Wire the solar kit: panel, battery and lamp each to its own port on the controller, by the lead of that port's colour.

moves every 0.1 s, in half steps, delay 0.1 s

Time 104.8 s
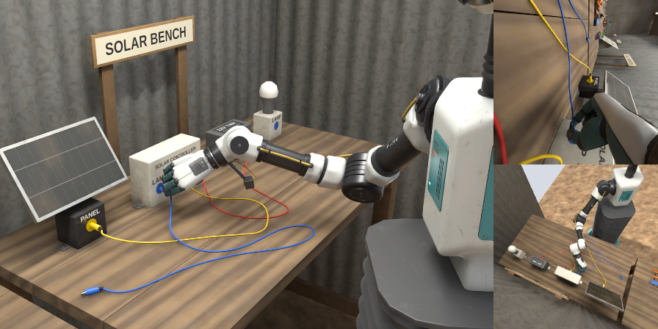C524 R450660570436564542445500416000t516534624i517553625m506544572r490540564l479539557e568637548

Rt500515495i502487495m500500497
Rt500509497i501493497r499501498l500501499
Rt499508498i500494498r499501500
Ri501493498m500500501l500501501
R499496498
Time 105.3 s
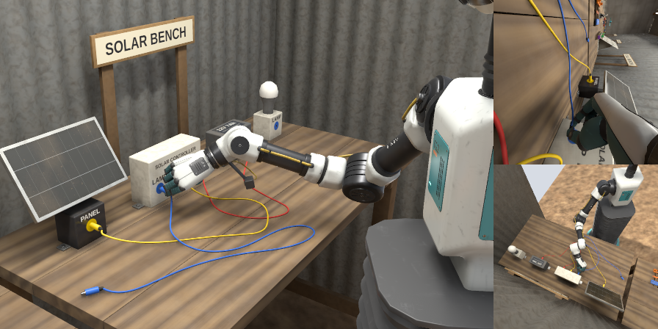C524 R451660570436564542445500416000t516535624i516554625m506544568r490541561l479539555e568637548

R500492503
R495492506m500500501r500500501
R490492510
R485492511
R482492513
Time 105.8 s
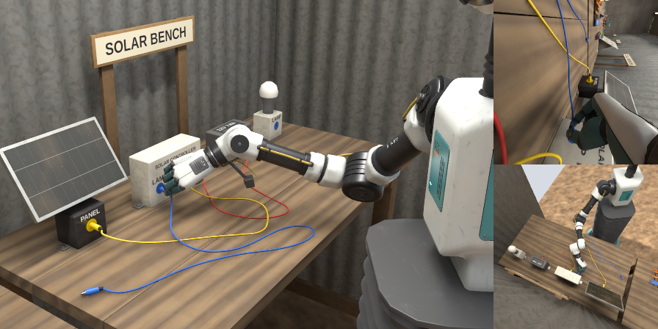C524 R450660570436565542445500416000t517534625i516554626m506544569r490541562l478540556e568637548

R479494515
R477496519
R481498514
R484498512
R492500503t496511497i502489496
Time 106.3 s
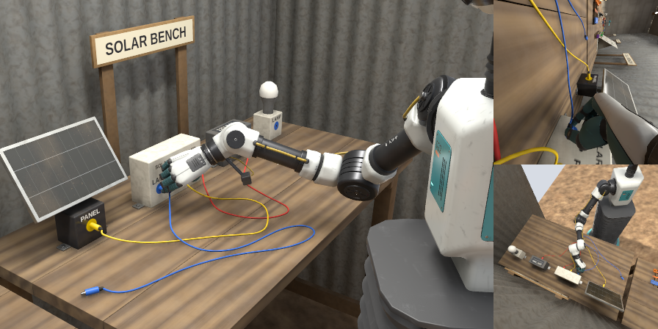C524 R448658572436565542445500416001t520534625i516556626m506544570r490541562l478540556e564636548

R504502495t499512497i502488496
R513504491t499513496i502487495
R517504485t501515496i503486495r500500499
R517502485t502515495i503484494m500500499
Rt504516495i503484494l501500499
